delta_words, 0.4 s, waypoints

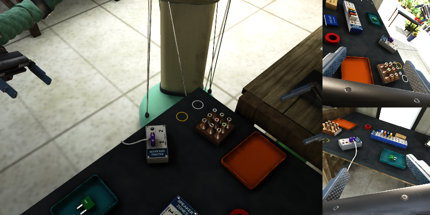R -364 558 545, 78 31 -55, -41 -42 -81, 110. L 340 558 431, -91 36 -20, -31 -27 91, 110. Camera 1581, 0 77 64, 100 0 0

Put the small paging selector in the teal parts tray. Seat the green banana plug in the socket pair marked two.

R right 9 down 3 near 8 tipaway 1 ccw 1 tipleft 3 close 40 L left 9 up 5 away 3 tipaway 2 ccw 3 tipright 2 close 24
